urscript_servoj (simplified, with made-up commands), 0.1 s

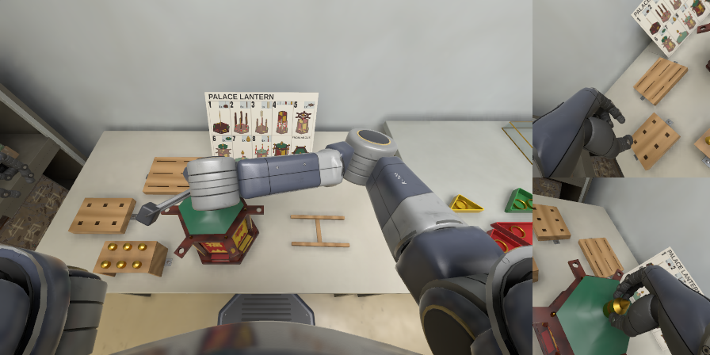R joints -7 70 -80 105 37 -93 70, 342 151 290, 0 1 -100, 84 54 0, 22, tips 16 28 125, 24 64 125, 6 65 125, -10 43 56, -22 42 51. L joints 98 63 -49 83 80 -96 -43, 344 562 333, 0 1 -100, -96 26 0, 11, tips 15 -28 125, 15 -66 126, 6 -43 74, -10 -40 66, -21 -39 60. Torso joints 682. Base. Head 0 57. Camera 102 4 749, 54 0 -84, 0 -100 0
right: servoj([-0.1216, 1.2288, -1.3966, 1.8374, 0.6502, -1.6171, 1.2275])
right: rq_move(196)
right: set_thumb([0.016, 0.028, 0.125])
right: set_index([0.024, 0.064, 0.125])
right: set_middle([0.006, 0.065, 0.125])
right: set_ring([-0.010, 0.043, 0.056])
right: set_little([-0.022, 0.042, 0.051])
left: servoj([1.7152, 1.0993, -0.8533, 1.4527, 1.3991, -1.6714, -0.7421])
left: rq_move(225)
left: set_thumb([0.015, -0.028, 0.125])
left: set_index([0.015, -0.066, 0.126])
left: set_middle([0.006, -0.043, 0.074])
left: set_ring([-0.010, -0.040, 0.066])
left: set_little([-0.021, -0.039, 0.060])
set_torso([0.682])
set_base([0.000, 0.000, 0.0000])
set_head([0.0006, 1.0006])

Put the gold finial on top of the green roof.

right: servoj([-0.0473, 1.2318, -1.4016, 1.8519, 0.7220, -1.4821, 1.0279])
right: rq_move(186)
right: set_thumb([0.015, 0.025, 0.125])
right: set_index([0.024, 0.067, 0.125])
right: set_middle([0.006, 0.069, 0.125])
right: set_little([-0.021, 0.042, 0.051])
left: servoj([1.7147, 1.1002, -0.8529, 1.4525, 1.3995, -1.6718, -0.7413])
left: rq_move(227)
left: set_little([-0.021, -0.039, 0.059])
set_base([0.000, 0.000, -0.0002])
set_head([0.0027, 0.9984])
